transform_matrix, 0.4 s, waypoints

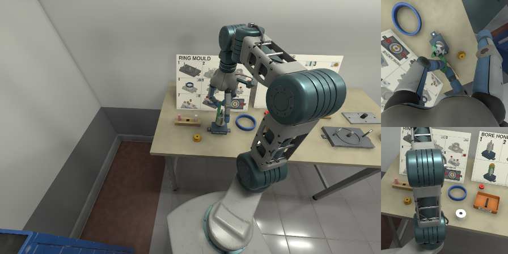R 471 -129 204, 1 0 -100, 14 99 0, 4, tips 0 -12 156, 100 0 155, 0 12 157, -105 0 152. Camera 13 140 654, 62 -18 -76, -28 -96 0
matrix: -0.990 0.144 0.009 0.471 0.144 0.990 0.003 -0.129 -0.008 0.005 -1.000 0.204; gripper: 0.004; thumb: 0.000 -0.012 0.156; index: 0.100 0.000 0.155; middle: 0.000 0.012 0.157; ring: -0.105 0.000 0.152

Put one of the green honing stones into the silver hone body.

matrix: -0.938 0.347 0.004 0.456 0.347 0.938 0.002 -0.147 -0.003 0.003 -1.000 0.181; gripper: 0.000; thumb: 0.000 0.001 0.149; index: 0.097 0.000 0.156; middle: 0.000 -0.009 0.144; ring: -0.099 0.000 0.155
